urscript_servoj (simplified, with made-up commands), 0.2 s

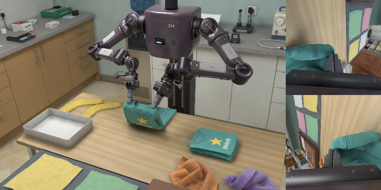R joints 32 50 -55 132 -47 -62 12, 451 -81 183, 67 21 -71, -68 -22 -70, 2. L joints 35 47 -58 131 -50 -64 15, 452 65 183, 67 -22 -71, 67 -23 70, 2. Torso joints 811. Base. Camera 1674 664 985, -77 -42 -47, -45 89 -5
right: servoj([0.5602, 0.8741, -0.9607, 2.3032, -0.8283, -1.0898, 0.2123])
right: rq_move(249)
left: servoj([0.6120, 0.8223, -1.0096, 2.2802, -0.8667, -1.1152, 0.2588])
left: rq_move(249)
set_torso([0.811])
set_base([0.000, 0.000, 0.0000])

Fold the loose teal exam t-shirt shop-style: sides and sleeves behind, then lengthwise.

right: servoj([0.5561, 0.8758, -0.9615, 2.3110, -0.8291, -1.0961, 0.2153])
right: rq_move(248)
left: servoj([0.6076, 0.8239, -1.0079, 2.2880, -0.8726, -1.1204, 0.2643])
left: rq_move(247)
set_base([0.003, 0.000, -0.0008])
